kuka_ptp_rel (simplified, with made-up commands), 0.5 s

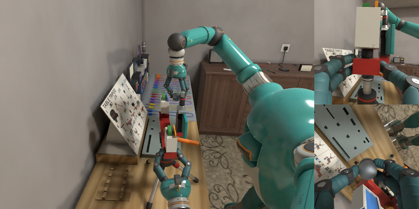R joints 148 77 -103 108 -54 90 86, 429 -198 340, -4 3 -100, -86 51 5, 20, tips 0 -19 145, 12 19 146, -12 17 146. L joints 95 83 -108 115 54 63 109, 445 118 276, 18 -93 33, -98 -19 0, 35, tips 0 27 145, 12 -26 146, -12 -25 146. Torso joints 419. Base. Camera 453 655 747, 6 -88 -47, -100 -8 1

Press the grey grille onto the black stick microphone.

R: PTP_REL {A1 7.07, A2 -13.64, A3 3.77, A4 -12.78, A5 8.64, A6 6.11, A7 5.07}
R: GRIP(5.6)
L: GRIP(20.7)
